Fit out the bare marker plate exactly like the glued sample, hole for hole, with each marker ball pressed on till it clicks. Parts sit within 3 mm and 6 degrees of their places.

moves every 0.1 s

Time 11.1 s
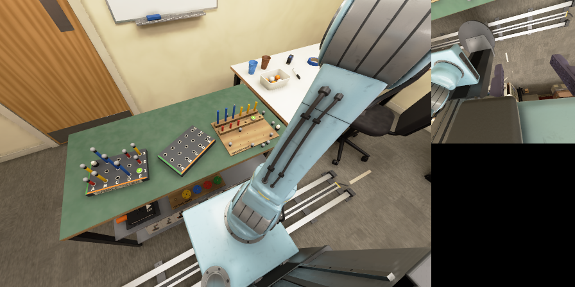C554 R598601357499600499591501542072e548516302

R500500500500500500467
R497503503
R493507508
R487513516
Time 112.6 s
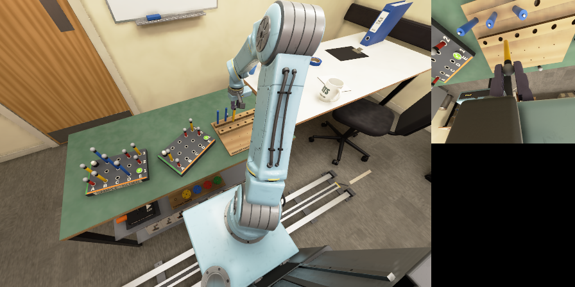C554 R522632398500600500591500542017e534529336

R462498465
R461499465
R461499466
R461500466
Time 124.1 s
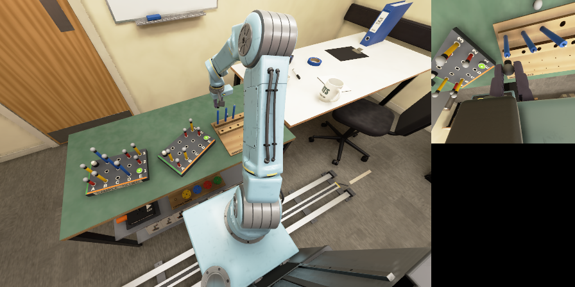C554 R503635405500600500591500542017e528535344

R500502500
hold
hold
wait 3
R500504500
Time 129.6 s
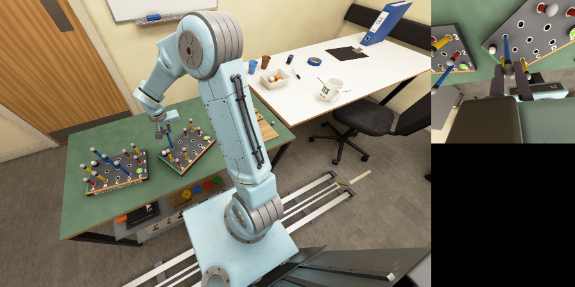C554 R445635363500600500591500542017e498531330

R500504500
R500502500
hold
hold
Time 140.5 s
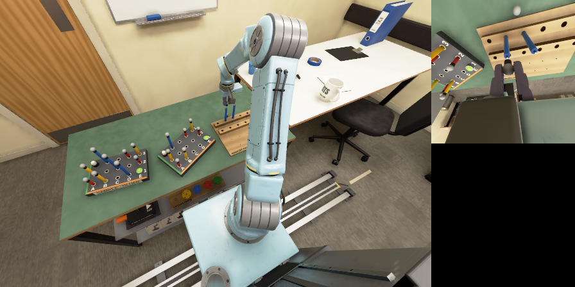C554 R514635410500600500590500543017e535537346

R499507499
R500507500
R500506500
R500505500
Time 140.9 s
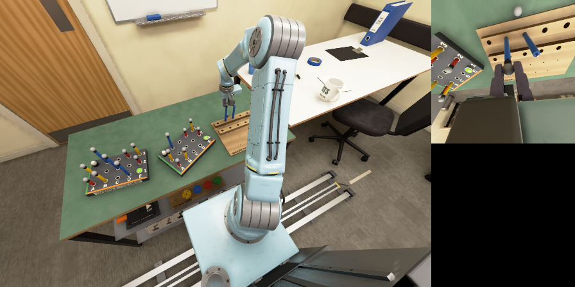C554 R514638410500600500590500543017e534538348

R500504500
hold
R500501500
hold
hold
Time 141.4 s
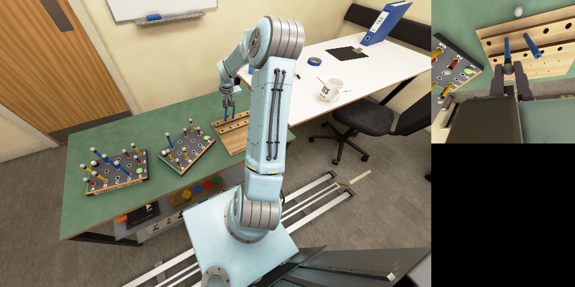C554 R514639410500600500590500543017e534538348

R500504500
R500507500
R500508500
R500511499
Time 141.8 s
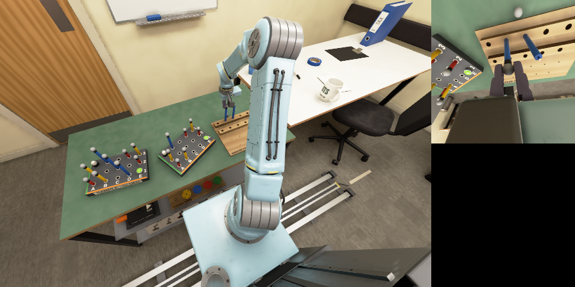C554 R514640411500600500590500543017e534539349

R500511499
hold
R500510500499500500500
hold
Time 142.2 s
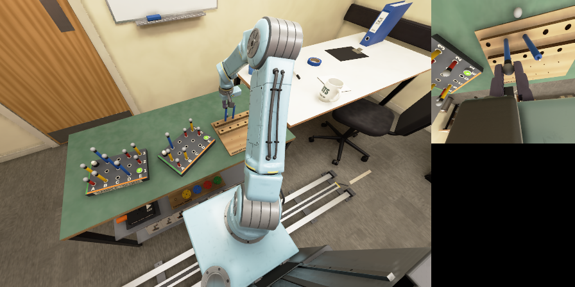C554 R514640411501600501590499543017e534539349

R500509499
R500503499
R500494499
R500483499
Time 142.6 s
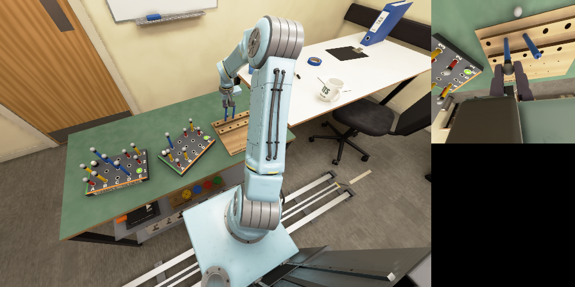C554 R514638410500600500590500543017e534538348

R498473498
R492468493
R485468486
R475473478
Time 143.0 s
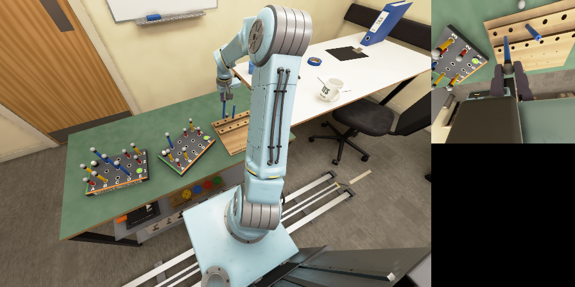C554 R509625406500600500590500543017e532532341

R468480472
R465485469
R464488468
R463491468e489490482
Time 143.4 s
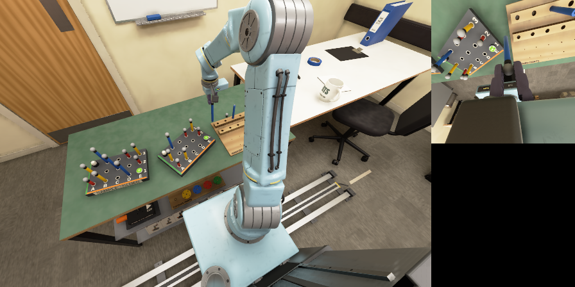C554 R494619392500600500590500543017e526526330

R464493468
R464495468
R462498467
R463501467
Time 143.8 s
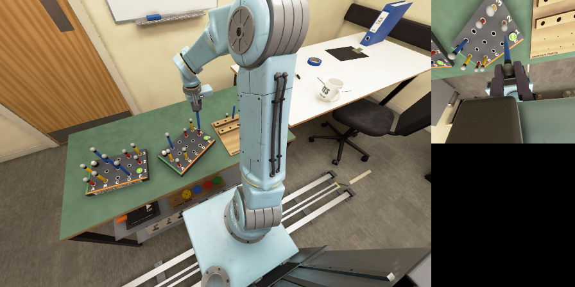C554 R478617378500600500590500543017e521522323

R465505468
R466514470
R470522474
R480527483
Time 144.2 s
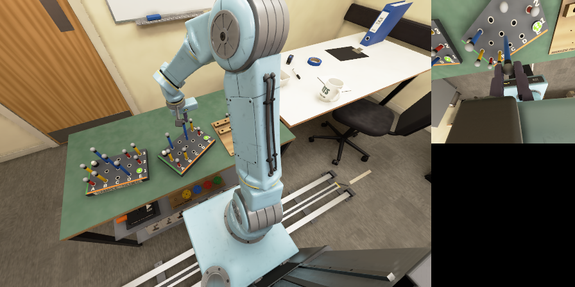C554 R464624366501600500590499543017e513523322

R490527491
R497519497
R499511499
R500504500
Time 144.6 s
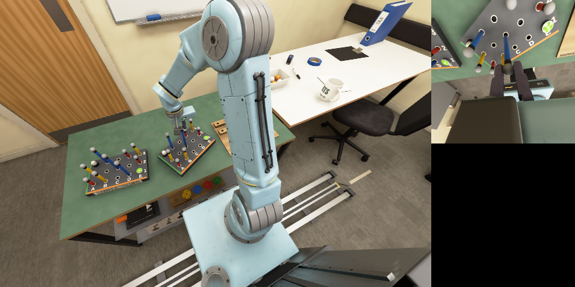C554 R462632364500600500590500543017e510525326

R500502501
hold
hold
hold
R501504500
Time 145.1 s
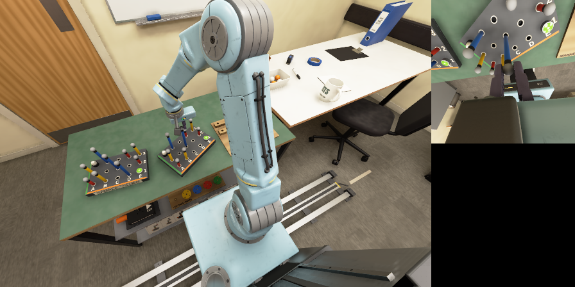C554 R462632365500600500590500543017e509526326

R501509500
R500510500
R500507500
R500505500
